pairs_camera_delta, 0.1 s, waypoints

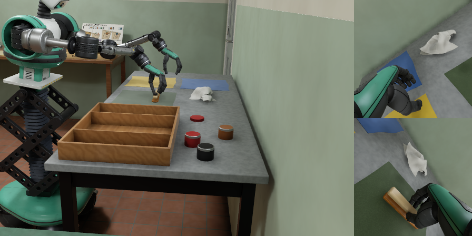R -101 -137 1821, 0 100 3, 100 0 -5, 17, tips 15 31 125, 21 63 125, 4 62 125, -13 56 121, -28 59 109. L -31 -261 2023, -3 98 22, -100 -5 6, 42, tips 15 -18 124, 21 -75 126, 4 -75 125, -12 -76 122, -28 -77 109. Base. Camera 1325, 3 -95 -32

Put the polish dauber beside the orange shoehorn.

R: position x=-3 y=+8 z=+0 rotation rx=+0.0 ry=-0.7 rz=-0.2 grip=-14 thumb thumb_x=+1 thumb_y=+20 thumb_z=-7 index index_x=+0 index_y=-10 index_z=-3 middle middle_x=+0 middle_y=-10 middle_z=-4 ring ring_x=+0 ring_y=+0 ring_z=+0 little little_x=+0 little_y=+1 little_z=+0 | L: position x=+0 y=+0 z=+0 rotation rx=+0.0 ry=+0.5 rz=+0.1 thumb thumb_x=+0 thumb_y=+0 thumb_z=+0 index index_x=+0 index_y=+0 index_z=+0 middle middle_x=+0 middle_y=+0 middle_z=+0 ring ring_x=+0 ring_y=+0 ring_z=+0 little little_x=+0 little_y=+0 little_z=+0 | base forward=+0 left=-1 turn_left=+0.0
